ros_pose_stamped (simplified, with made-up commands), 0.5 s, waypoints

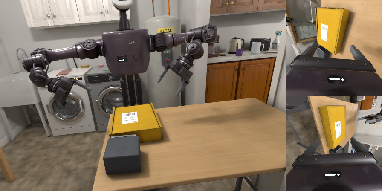R 431 -233 175, 4 82 -57, 3 57 82, 110. L 435 181 191, 4 -64 -77, -5 76 -64, 110. Base. Camera 1169 -1 436, -93 7 -35, 10 99 -8
right_pose: {position: {x: 0.4307, y: -0.2334, z: 0.1751}, orientation: {x: 0.022, y: 0.887, z: 0.462, w: 0.014}}
right_gripper: {position: 0.1097}
left_pose: {position: {x: 0.4348, y: 0.1807, z: 0.1909}, orientation: {x: -0.032, y: 0.939, z: -0.342, w: 0.012}}
left_gripper: {position: 0.1099}
base: {forward: 0.0000, left: 0.0000, turn_left: 0.000}

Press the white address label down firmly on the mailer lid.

finished: true
